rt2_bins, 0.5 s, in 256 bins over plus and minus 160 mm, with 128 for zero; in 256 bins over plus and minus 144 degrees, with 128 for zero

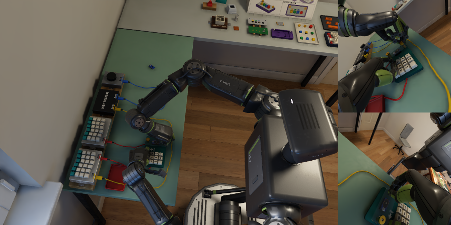R 423 -176 49, -6 1 -100, -99 -11 6, 0, tips 24 43 123, 23 56 124, 6 58 125, -10 42 57, -22 42 52. L 498 -70 13, 0 -10 -99, -6 99 -10, 0, tips 33 -78 94, 29 -109 121, 6 -40 64, -10 -38 59, -22 -38 55. Base. Camera 379 390 1140, 3 -55 -84, -99 -12 4

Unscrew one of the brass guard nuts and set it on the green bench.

0 127 128 132 127 128 94 192 125 114 129 128 135 129 128 136 130 129 127 132 128 127 132 128 128 128 128 128 128 255 128 128 128 128 127 128 128 128 128 128 128 128 128 128 128 128 128 128
